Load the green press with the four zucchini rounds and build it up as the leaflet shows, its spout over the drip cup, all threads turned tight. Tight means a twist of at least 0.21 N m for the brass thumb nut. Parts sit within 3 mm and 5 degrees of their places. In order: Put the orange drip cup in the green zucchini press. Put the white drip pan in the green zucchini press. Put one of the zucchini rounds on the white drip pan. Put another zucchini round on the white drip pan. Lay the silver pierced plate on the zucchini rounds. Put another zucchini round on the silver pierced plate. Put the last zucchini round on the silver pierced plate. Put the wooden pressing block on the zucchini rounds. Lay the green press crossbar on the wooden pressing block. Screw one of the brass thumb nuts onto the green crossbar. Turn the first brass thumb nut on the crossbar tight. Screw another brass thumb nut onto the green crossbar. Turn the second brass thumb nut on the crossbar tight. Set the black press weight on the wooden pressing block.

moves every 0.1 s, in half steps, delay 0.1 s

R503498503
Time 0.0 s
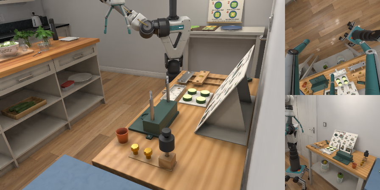C527 R465557583500600500600500508175t500404700i583548700m417548700e436505666

B499497503
B497489512
B495477524
B493465537
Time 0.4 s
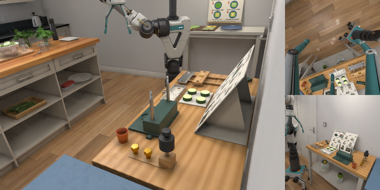C527 R465557582500600500599500511175t500404700i583548700m417548700e435506664

B491455548
B489446557
B489440563
B488437568
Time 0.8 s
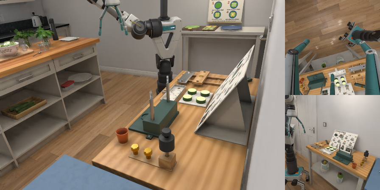C527 R457557572500600500597500524175t500404700i583548700m417548700e417506651

B488436570
B488436569
B489439566
B489444561
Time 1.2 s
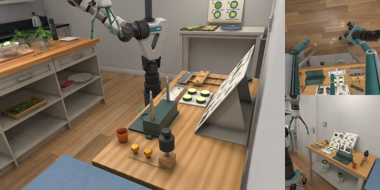C527 R448557556500600500590500543175t500404700i583548700m417548700e395506626

B490451553
B492460543
B494470532
B496482520
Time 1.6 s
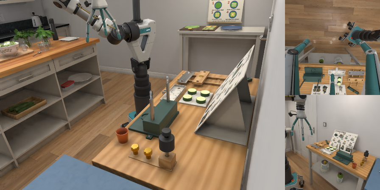C527 R445558543500600500583500555175t500404700i583548700m417548700e382505604

B499491509
B503492504
B508484506
B513472511
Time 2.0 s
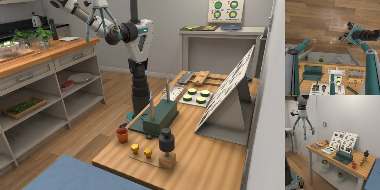C527 R446557541500600500582500557175t500404700i583548700m417548700e380504597

B518461515
B522452518
B526446521
B528441524
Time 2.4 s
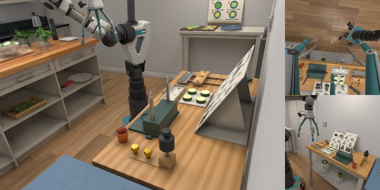C527 R443557526500600500580500561175t500404700i583548700m417548700e373506579

B530439526
B531438527
B531438526
B530440525
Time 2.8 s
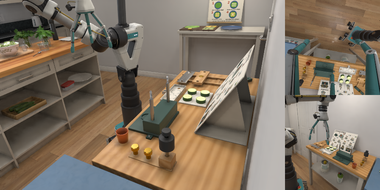C527 R437558494500600500574500567175t500404700i583548700m417548700e366506547

B527444523
B524450520
B520458517
B516468513
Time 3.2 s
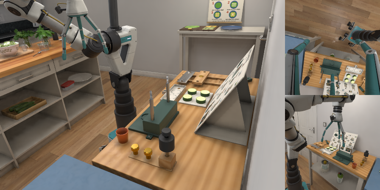C527 R435558470500600501570500571175t500404700i583548700m417548700e361505517

B511478509
B505489505
hold
hold
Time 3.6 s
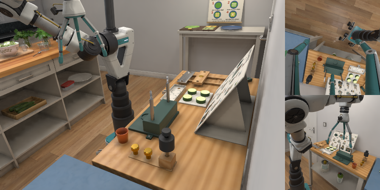C527 R436558461500600501568500573175t500404700i583548700m417548700e360505505

hold
hold
hold
hold
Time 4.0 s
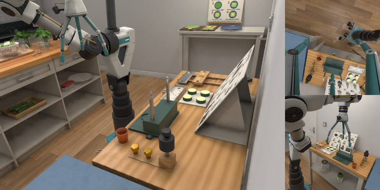C527 R436557463500600500568500573175t500404700i583548700m417548700e360505505

hold
hold
hold
Rt500501500i499500500m501500500
Rt500507500i494497500m506497500
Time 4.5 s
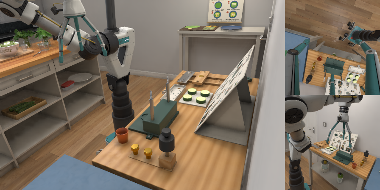C527 R436557462500600500568500573175t500404700i583548700m417548700e360505504

Rt500512500i490494500m510494500
Rt500511500i490494500m510494500
Rt500511500i491494500m509494500
Rt500511500i491494500m509494500
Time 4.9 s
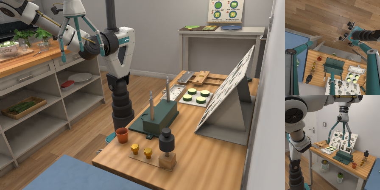C527 R436557462500600500568500573153t500417700i572542700m428542700e360505504

R500498503t500511500i491495500m509495500
Rt500511500i490495500m510495500
Rt500511500i490495500m510495500
Rt500511500i490495500m510495500
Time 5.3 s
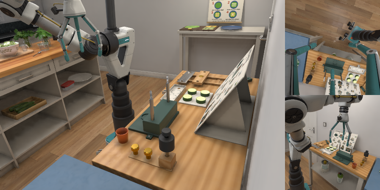C527 R436557462500600500568500573125t500432700i560535700m440535700e360505504

R500496506t500511500i490494500m510494500
Rt500511500i490494500m510494500
Rt500511500i490494500m510494500
R499496504t500512500i490494500m510494500
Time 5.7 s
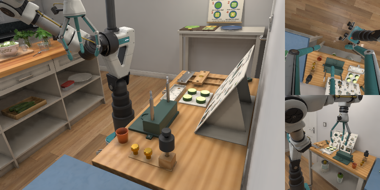C527 R436557462500600500568500573099t500445700i549528700m451528700e360505504

Rt500512500i490494500m510494500
Rt500501500i499499500m501499500
Rt500509498i488493498m512493498
Rt500504500i497498500m503498500
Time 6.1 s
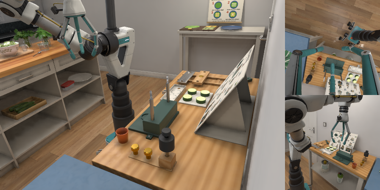C527 R436557462500600500568500573076t500456700i538522700m462522700e360505504

Ri496498500m504498500
Rt500511499i486492498m514492498
Rt500499500i501500500m499500500
R497500500501502498500t500497500i503502500m497502500
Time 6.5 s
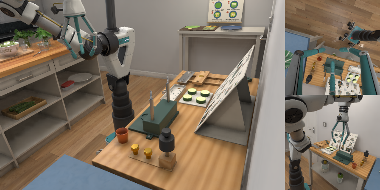C527 R436557462500600500568500573048t500468699i526515698m474515698e360505504

R490504494501502496500i508505501
R480512483501504493500
R473520474501504490500
R468530464503504487500e460564476
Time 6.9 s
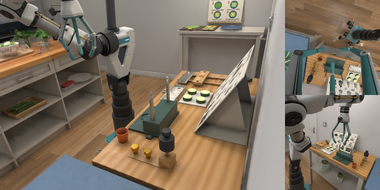C527 R434558460503600501569498572063t500462699i533519699m467519699e358507504

R464542456505504485500e455580466
R464554450506502484500e453594459
R466566444507502482500e457604455
R475578444507500482500e465612449
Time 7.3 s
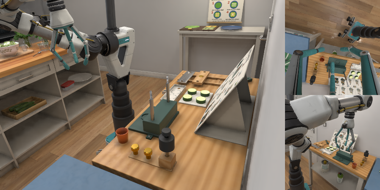C527 R429564454510599503570491570064t500462699i533519699m467519699e351519500

R486590440509496484500e473620440
R501600440507492485500e487620433
R519606442508488488500e500622423
R537608445507484492500e517618417
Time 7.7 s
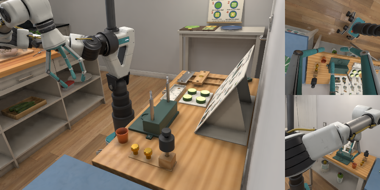C527 R427581443521597509567479571064t500462699i533519699m467519699e346537491

R554608449505482494500e533608413
R572604454503478497500e550596408
R584596459500474500500e559584411
R592584464496472505500e571568408
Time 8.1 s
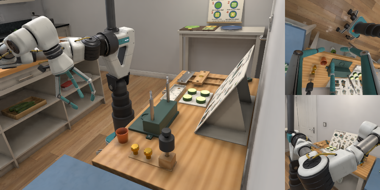C527 R436599434524596515558473577064t500462699i533519699m467519699e350556477

R597574468493470508500e579548415
R599560472488470511500
R594548473487472512500
R589538477484474513500
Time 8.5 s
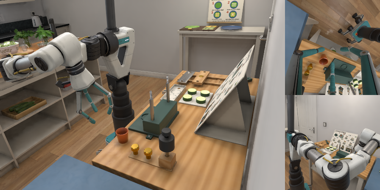C527 R451611428517597516545478586064t500462699i533519699m467519699e363565462

R581526477483474514500
R571518479483476514500e572494454
R560508480481480513500e560464464
R547502482482484511500e548454475
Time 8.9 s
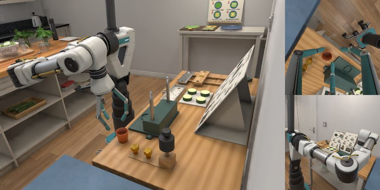C527 R463617424507599509533489594064t500462699i533519699m467519699e378569451

R537496485484488510500e540464482
R526498488488490508500e530478486
R518498494492494506500e518488492
R508496499
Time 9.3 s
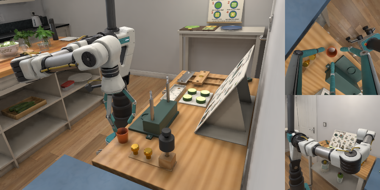C527 R469617420501600501527498596064t500462699i533519699m467519699e385562447

hold
hold
hold
R500498503500484500500
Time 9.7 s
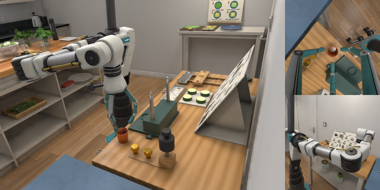C527 R470617420500600500526500597064t500462699i533519699m467519699e387561447

R500498503498470499500
R500498503498458499500
R500496503498456499500
R499496504500468500500
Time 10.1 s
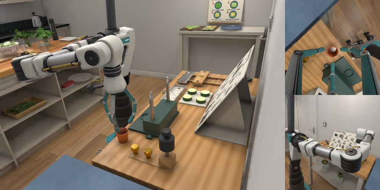C527 R470617420500600500514500599064t500462699i533519699m467519699e387561447

hold
hold
hold
hold
R502512504
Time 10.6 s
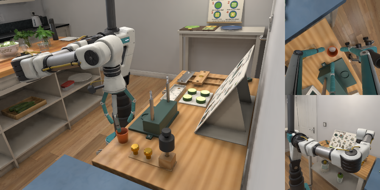C527 R470617420500600500500500600064t500462699i533519699m467519699e387561447

R503528505
R503546505
R500552506
R500546506
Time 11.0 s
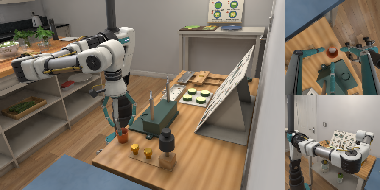C527 R470622420500600500500500600064t500462699i533519699m467519699e386562447

R499534504
R500518503
R500508503
hold
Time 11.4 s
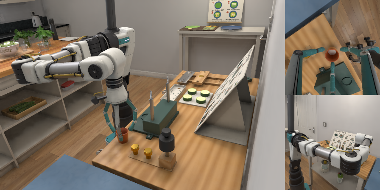C527 R470628420500600500500500600064t500462699i533519699m467519699e386564447

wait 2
Rt500503500i498499500m502499500
Rt500505500i496498500m504498500
hold
Rt500505500i496497500m504498500
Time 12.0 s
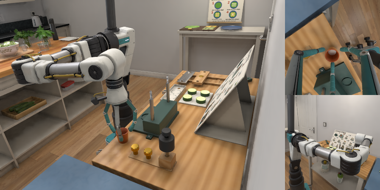C527 R470628420500600500500500600059t500464699i531518699m469518699e386564447

Rt500505500i496497500m504498500
Rt500505500m504498500
Rt500505500i496498500m503497500
Rt500505500i496498500m503497500
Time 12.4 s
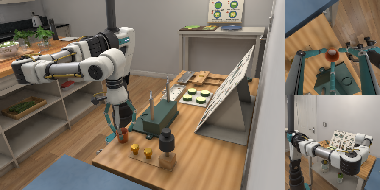C527 R470628420500600500500500600048t500471699i526515699m473516699e386564447

Rt500499500i496498500m499500500
Rt500502500i498499500m502499500
Rt500506498i494496498m508495498
Rt500512497i489493497m514492497
R500496503
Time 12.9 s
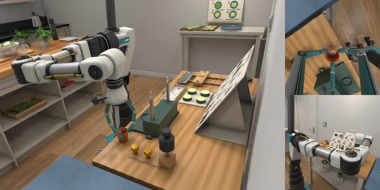C527 R470628420500600500500500600044t500472700i524514699m474515699e386564447

R500488506t500509498i489493497
R505478510
R515470526
R529466546
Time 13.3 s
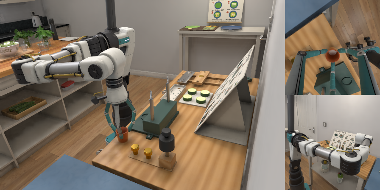C527 R470627421500600500500500600042t500474699i524514699m475515699e386564447

R548468570e529486488
R560470589i489494497m511491497e540482484
R568472601
R570476606
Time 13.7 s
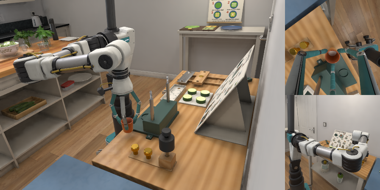C527 R477622430500600500500500600041t500474699i523513699m476515699e390562445

R568480604
R564484600
R556492588
R545498571
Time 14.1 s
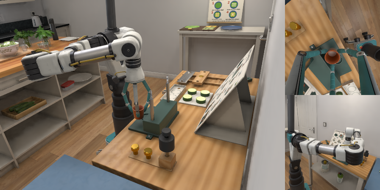C527 R488619446500600499500501600040t500474699i522513699m476514699e401559442

R530504547
R518506529
hold
hold
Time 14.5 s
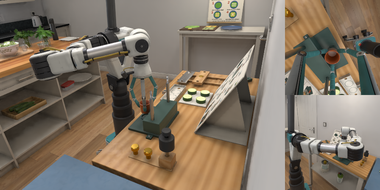C527 R494619455500600500500500600040t500474699i522513699m475514699e408558440

hold
Ri491496497m511491496
hold
hold
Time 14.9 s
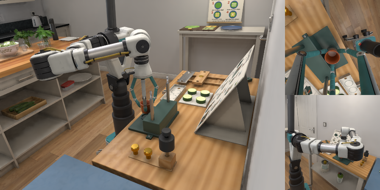C527 R494620456500600500500500600040t500474699i522513699m475514699e408559440

R499502502t500507498i494496498m509493497
R496508502t500506499i496497499m507494498
R496516502t500505499i497498499m506494498
R496520502i498498499m506495498
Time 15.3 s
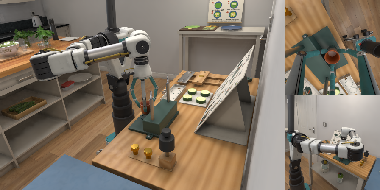C527 R494621456500600500500500600041t500473699i522513699m475514699e408559440

R499522502t500504499m505495498e493504502
R500520503i498499500
R500512503i498499500m505496499
Ri499499500
